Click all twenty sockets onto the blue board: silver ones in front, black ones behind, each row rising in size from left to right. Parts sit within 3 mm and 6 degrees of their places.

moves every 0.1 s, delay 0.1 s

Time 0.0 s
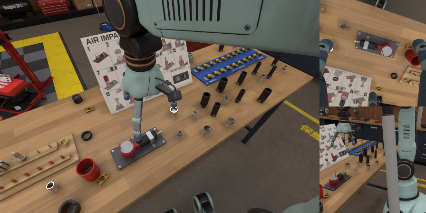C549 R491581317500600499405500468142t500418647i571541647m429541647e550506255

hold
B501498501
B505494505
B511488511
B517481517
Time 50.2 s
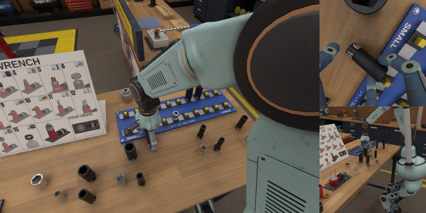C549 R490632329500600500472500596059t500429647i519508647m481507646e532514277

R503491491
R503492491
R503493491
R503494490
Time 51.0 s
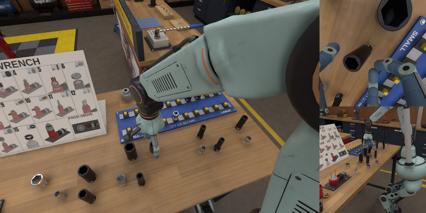C549 R492627321500600500472500596046t500429647i509506643m491506643e537510269

Ri498498499m501499499
Ri496498498m501499499
Ri494497497
R500500500t500502500i498499499m498501501
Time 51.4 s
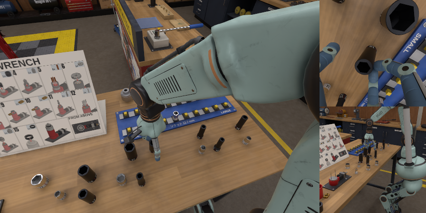C549 R493626319500600500472501596044t500429647i507506642m492506642e539510268

Rt500521500i524512505m478512505
Rt500521500
Rt500518500m482510503
Rt500511500
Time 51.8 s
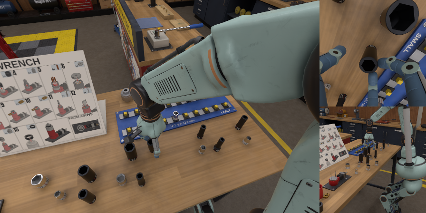C549 R493626319500600499472501596054t500445647i520512646m478513646e539510268

Rt500512500
Rt500512500
Rt500502499i497498499m503498499
Rt500509497i486492495m514492495
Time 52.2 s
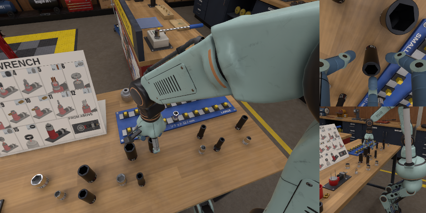C549 R493626319500600499472501596057t500460647i529517647m470517647e539510268

Rt500505499i496498499m504497499
Rt500512498i490494497m510494497
Rt500499501i505503502m495503502
Rt500498501i508505502m492505502
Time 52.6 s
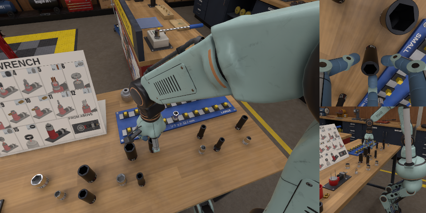C549 R493626319500600499472501596040t500467645i522513644m478512644e539510268

hold
hold
hold
hold
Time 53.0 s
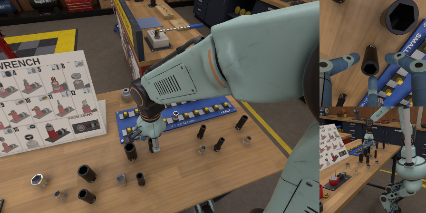C549 R493626319500600499472501596052t500466646i529517646m471517646e539510268

R500500499501500500500
hold
R500500498
R500500498
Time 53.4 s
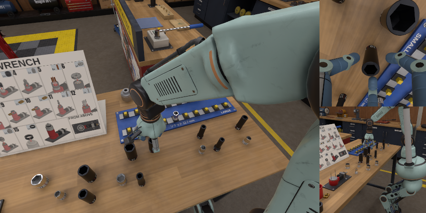C549 R493626319500600500472500596053t500466646i529517646m470517646e539510268

R500500498
R500500498
hold
hold
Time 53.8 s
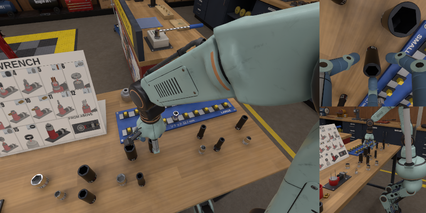C549 R493626318500600500472500596053t500466646i529517646m470517646e539509267

Ri500499500
R500499499t500511500i490494500m510494500
hold
R500499500t500511500i490494500m510494500
R499499500t500502500i497498499m503498499
R499499500t500510497i488493495m512493495
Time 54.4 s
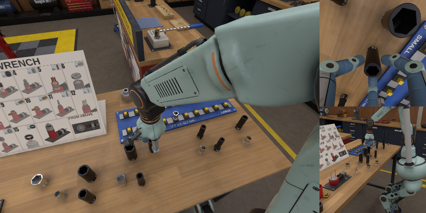C549 R493626318500600500472500596032t500476646i521512647m479512646e539509267

R500499500499500500500t500502499i497498499m503498499
Rt500510496i487493494m513493494
Rt500517491i479488487m521488487
Rt500516493i480489489m519489489
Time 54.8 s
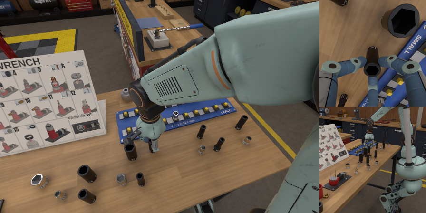C549 R493626318500600499472501596024t500479645i517509645m483510645e539509267

Rt500514494i483490490m517490490
Rt500513494
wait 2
R500490500
R501480501
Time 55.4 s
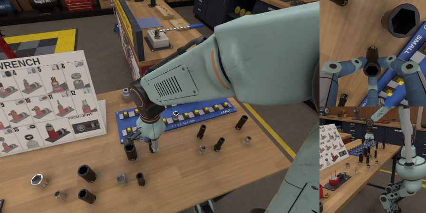C549 R493626317500600499472501596021t500481645i515509645m484509645e539509267

R504470508501497501500
R509463517501493500500t500515493i482490489m518489489
R515468529500490500500t500517492i479488487m521488487
R519477538500488500500t500519490i476487484m524486484
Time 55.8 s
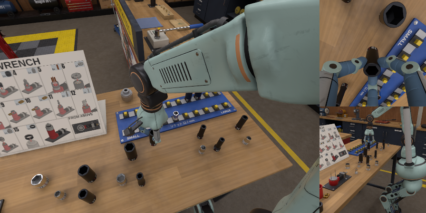C549 R495614321499600500467500595021t500481645i515509645m484509645e543508263

R521487544500487499500t500520489i475486483m525486483
R522493545500487499500
R522497545501487500500
R523498546501487500500
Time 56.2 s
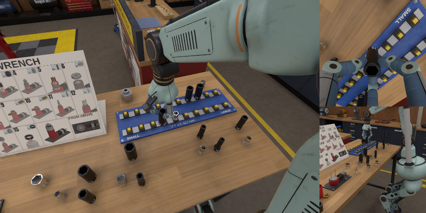C549 R504607339499600499450500587021t500481645i515509644m484509644e541510268

R523498546501487499500
R522499547501487499500
R522501546501487499500
R522504544501488499500
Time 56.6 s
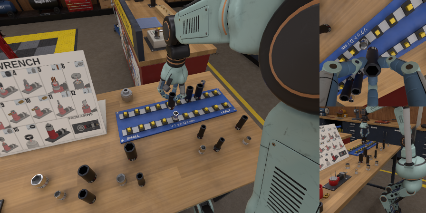C549 R514606359499600499434500575021t500481645i515509644m484509644e539514281

R520509539501493499500
R515514531
R508517518501500500500
R503516507
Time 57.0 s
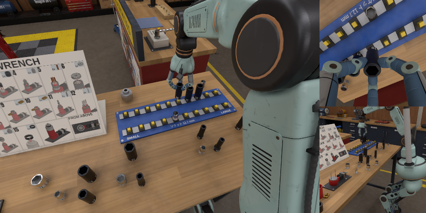C549 R522610376500600499426500567021t500481645i515509644m484509644e538522294

R500509501
hold
hold
hold
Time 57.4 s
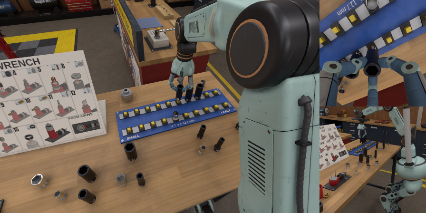C549 R523615378499600500426499567021t500481645i515509644m484509644e538523297

R500500499
R500502499500499500500
R500503499
R500503500499499499500
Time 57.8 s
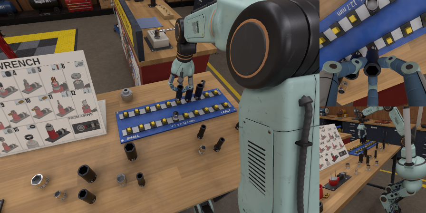C549 R523615377499600500426499567021t500481645i515509644m484509644e538523296

R500503500
R500504500
R500505499
R500505500
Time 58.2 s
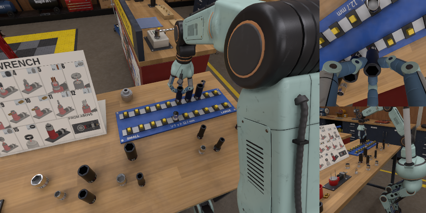C549 R523617377500600499425501566021t500481645i515509644m484509644e538524297

R500505500
R500505500
R500507500
R500507500
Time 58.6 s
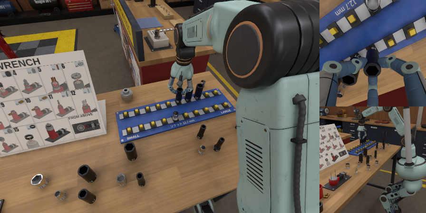C549 R523619378500600500425500566020t500481645i515509644m484509644e538524298

R500508499
R500510500
R500511500
R500511500
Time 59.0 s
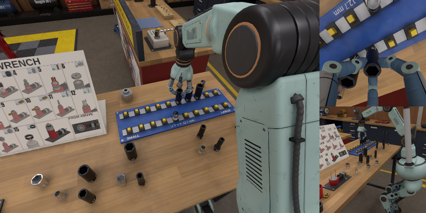C549 R523621378500600500425500566020t500481645i515509644m484509644e538525299

R500512499
R500500501500500500500
R500499500
hold
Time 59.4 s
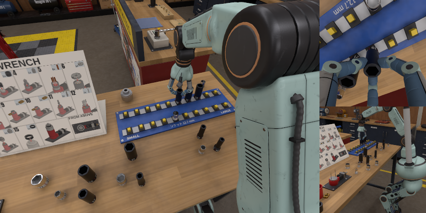C549 R523621378500600500425500566020t500481645i515509644m484509644e538525298

R500501499
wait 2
R500499499
R500498499
R500497499
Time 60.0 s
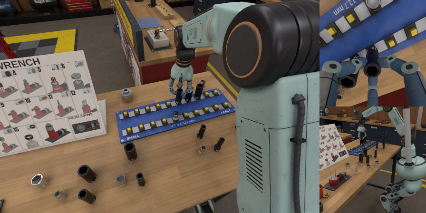C549 R523621377500600500425500566020t500481645i515509644m484509644e538525298

hold
hold
R500499500
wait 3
Rt500512494i484491491m516491491
Rt500502499i497498499m503498499
R500498500t500498500i501501500m499501500
Rt500497500i503502500m497502500
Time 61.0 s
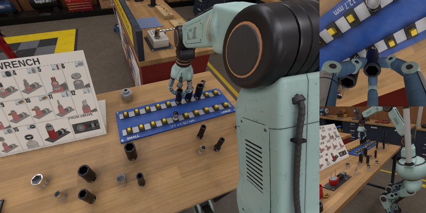C549 R523621377500600500425500566022t500480645i515509645m484509645e538524298

Rt500492500i508505500m493504500
Rt500482501i516509501m484509501
Rt500486501i514508501m487508501
Rt500491501m491505501
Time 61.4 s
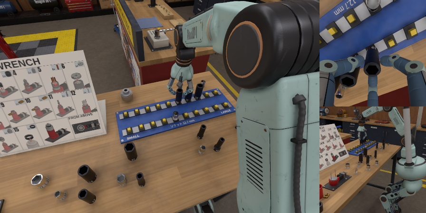C549 R523620377500600500425500566039t500471645i523513645m477513645e538524298

Ri504502501
hold
R500497499
R500489499
